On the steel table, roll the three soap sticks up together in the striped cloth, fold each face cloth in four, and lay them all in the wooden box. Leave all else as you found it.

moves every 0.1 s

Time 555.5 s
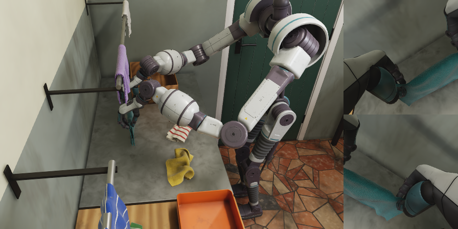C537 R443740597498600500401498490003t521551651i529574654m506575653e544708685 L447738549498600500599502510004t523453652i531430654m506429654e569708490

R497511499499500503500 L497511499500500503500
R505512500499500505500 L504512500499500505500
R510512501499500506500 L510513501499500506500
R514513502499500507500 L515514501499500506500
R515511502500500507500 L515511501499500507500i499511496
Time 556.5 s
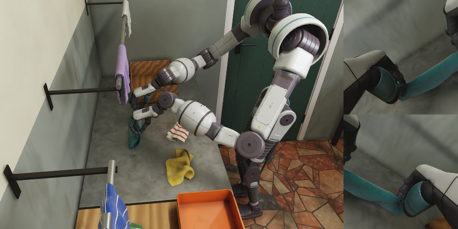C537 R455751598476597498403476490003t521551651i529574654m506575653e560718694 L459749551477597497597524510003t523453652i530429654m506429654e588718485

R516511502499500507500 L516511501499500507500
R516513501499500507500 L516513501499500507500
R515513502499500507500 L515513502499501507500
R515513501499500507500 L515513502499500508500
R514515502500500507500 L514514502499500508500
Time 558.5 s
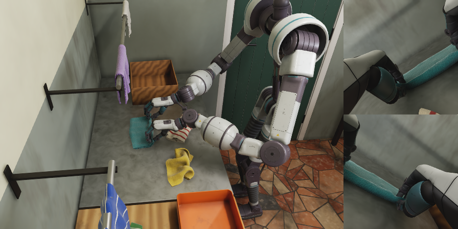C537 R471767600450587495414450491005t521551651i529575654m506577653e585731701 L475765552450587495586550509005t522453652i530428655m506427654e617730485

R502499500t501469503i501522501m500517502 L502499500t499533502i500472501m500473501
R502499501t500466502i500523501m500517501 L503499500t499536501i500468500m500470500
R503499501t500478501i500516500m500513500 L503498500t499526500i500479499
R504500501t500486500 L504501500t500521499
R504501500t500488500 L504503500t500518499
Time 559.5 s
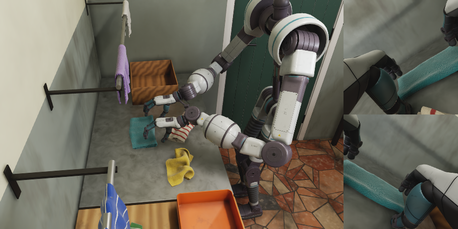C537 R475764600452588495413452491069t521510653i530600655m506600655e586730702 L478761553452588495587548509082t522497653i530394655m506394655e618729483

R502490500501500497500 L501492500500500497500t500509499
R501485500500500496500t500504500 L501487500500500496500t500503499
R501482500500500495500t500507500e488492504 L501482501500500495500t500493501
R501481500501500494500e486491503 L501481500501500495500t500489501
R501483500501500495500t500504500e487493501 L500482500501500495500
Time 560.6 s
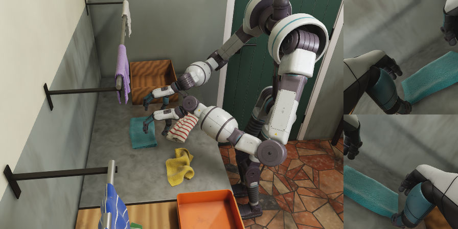C537 R476753600462593496408462491064t522516653i530600655m506600655e579726704 L479750553462593496592538510076t522490653i530394655m506394655e611725480

R501496501500500499500 L498499501500503498500
R502492503 L497498502500506497500e491489490
R502488505500500499500 L494495503500509497500
R503487506 L494496505500511496500
R503484507500500498500 L492495505500512494500
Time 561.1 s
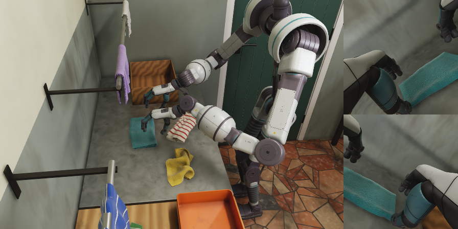C537 R477748602464593496407463491064t522516653i530600655m506600655e578725706 L478749554466594499594534498076t522490653i530394655m506394655e606720475

R503482508500500498500 L491495506500514494500
R503480508501500498500 L491494506500516494500
R504482508501500497500e492491509 L491495506500516494500
R503480508e492490509 L490494507500517494500
R502481508500500498500e494491508 L490496507500517494500
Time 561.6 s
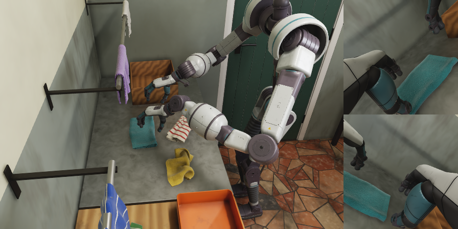C537 R479738606467594497406467490064t522516653i530600655m506600655e575721710 L473747558477597505593523471076t522490653i530394655m506394655e595708468

R501481508500500498500 L490496507500516495500
R501483508500500498500 L492498507500516496500
R501485507 L492499507500516496500e479479495
R501485506500500499500 L492500507500515496500e478480498
R500485506500500499500 L491501507499516497500
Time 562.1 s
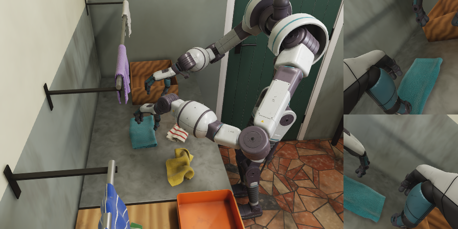C537 R479729610469595497405469490064t522516653i530600655m506600655e573717713 L469746562487599508582516445076t522490653i530394655m506394655e583697466

R500485507500500498500 L491502508499517497500
R500485507 L491503508499517497500
R500485507500500499500 L491504509498517498500
R500485507 L491505509498518498500
R500485506500500499500 L492506509498518498500
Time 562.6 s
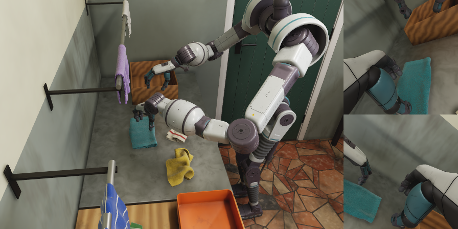C537 R479721614471596497405471491064t522516653i530600655m506600655e571714715 L465748566494600508561510421076t522490653i530394655m506394655e572691470

R500485506 L492505509498518498500
R500486506501500499500e493491505 L493506509497518498500
R500487506500500499500 L492505509497517499500
R499487506500500499500 L493506509497516499500
R500489506 L494506508498515499500
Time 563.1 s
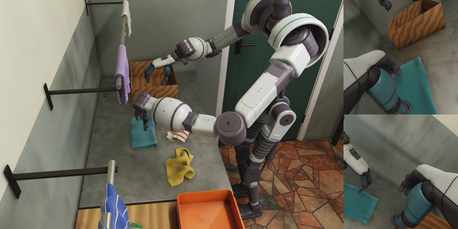C537 R479714617473596497404473490064t522516653i530600655m506600655e568710718 L461751571498600504533504406076t522490653i530394655m506394655e561690480

R500490505500500499500 L494506507498514499500
R500492504 L494505506498512499500e483495517
R500492503500500499500 L495504505498510499500
R500494502 L497504504498507499500
R500496501 L498503503499506500500
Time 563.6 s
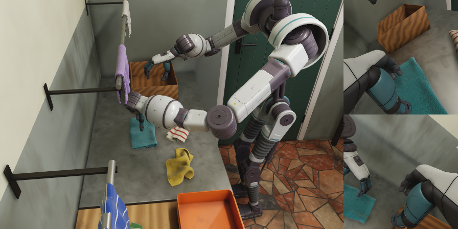C537 R479710619474597497404474490064t522516653i530600655m506600655e567708719 L459754573500600501513501401076t522490653i530394655m506394655e554689489

R500497501 L499501502
hold
R500500500
hold
L500501500
L500504500499499500500
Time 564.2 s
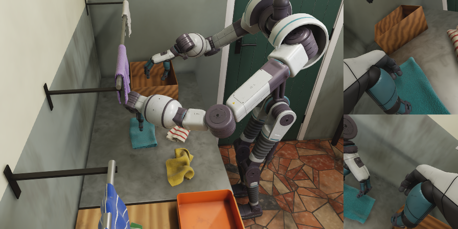C537 R479709619474597497404474490064t522516653i530600655m506600655e566708719 L458754574500600500510501401076t522490653i530394655m506394655e553689490

L501507500
L503509501500498500500
L503511501500497500500
L503512500500497500500
L502511500500498500500
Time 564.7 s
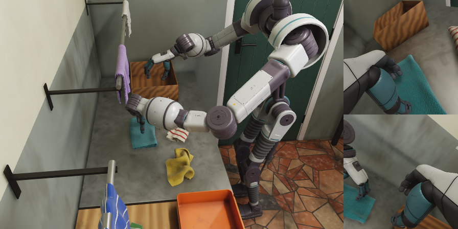C537 R479709619474597497404474490064t522516653i530600655m506600655e566708719 L459759574500600500514500401076t522490653i530394655m506394655e554691490

L502510500
L501509501500499500500
L500508500
L500507500
L500506500
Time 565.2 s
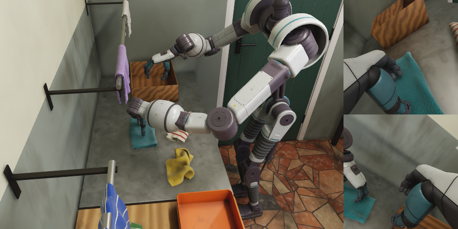C537 R479709619474597497404474490064t522516653i530600655m506600655e566708719 L460764574500600500516500401076t522490653i530394655m506394655e555693491

L500506501
L500505501
L500505500
L500504500
L500503500
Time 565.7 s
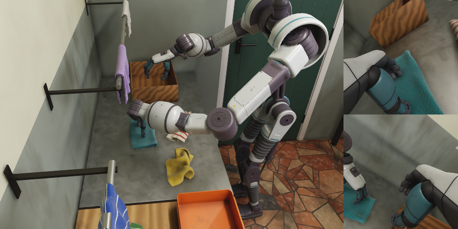C537 R479709619474597497404474490064t522516653i530600655m506600655e566708719 L460767574500600500516500401076t522490653i530394655m506394655e556694492

hold
hold
hold
Lt500496500i500503500m500504500
Lt500495500i500504500m500505500
Lt500495500i500505500m500505500
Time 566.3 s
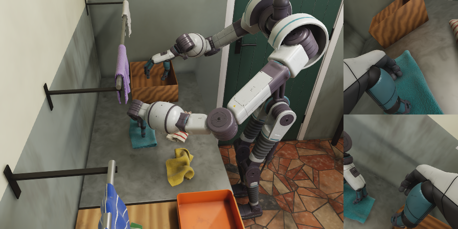C537 R479709619474597497404474490064t522516653i530600655m506600655e566708719 L460767574500600500516500401070t522487653i530397655m506397655e556695492

Lt500495500i500505500m500505500
Li500505500m500505500
Lt499496500i500505500m500505500
Lt499496500i500505500m500505500
Lt500496500i500505500m500505500
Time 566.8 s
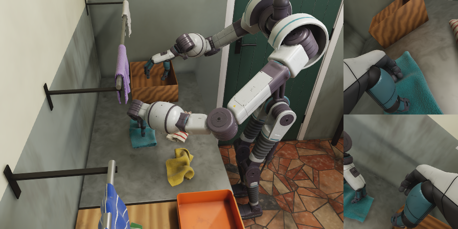C537 R479709619474597497404474490064t522516653i530600655m506600655e566708719 L460767574500600500516500401057t521482653i530404655m506405655e556695492

Lt500496500i500506500m500505500
Lt500496500i500506500m500505500
Lt500496500i500506500m500505500
Lt500496500i500506500m500505500
Lt500496500i500506500m500505500
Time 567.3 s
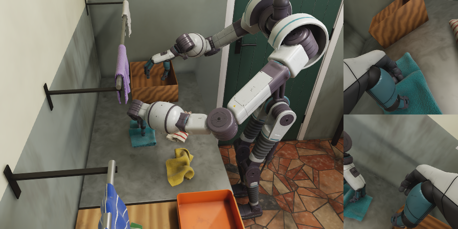C537 R479709619474597497404474490064t522516653i530600655m506600655e566708719 L460767574500600500516500401043t521476653i530413655m506413655e556695492

Lt500496500i500506500m500505500
Lt500495500i500506500m500505500
Lt500495500i500506500m500505500
Lt500495500i500507500m500505500
Lt500495500i500507500m500505500
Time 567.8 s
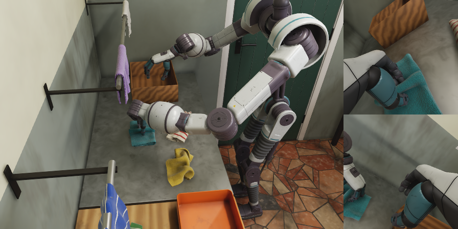C537 R479709619474597497404474490064t522516653i530600655m506600655e566708719 L460767574500600500516500401028t522470653i530423655m506421655e556695492

Lt500495500i500507500m500505500
Lt500494500i500507500m500505500
Lt500494500i500507499m500505500
Lt500494500i500508499m500505500
Lt500494500i500507500m500505500
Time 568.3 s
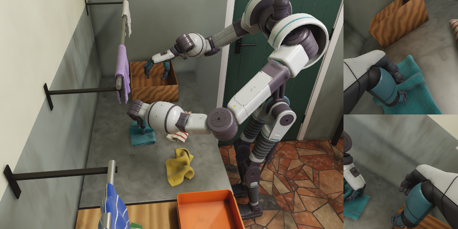C537 R479709619474597497404474490064t522516653i530600655m506600655e566708719 L460767574500600500516500401014t522464654i530432655m506428655e556694492

Lt500493500i500507500m500505500
Lt500496499i500507498m500506499
Li500505498m500506499
Lm500507499
Li500503499m500506499
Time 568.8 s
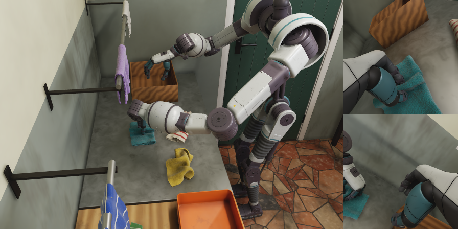C537 R479709619474597497404474490064t522516653i530600655m506600655e566708719 L460767574500600500516500401010t522465654i530434655m506434656e556694492

Lm500504499
Lt500486497i499508497m500504498
Lt501477494i499514495m500506496
Lt502471491i499519492m501509495
Lt502472491
hold
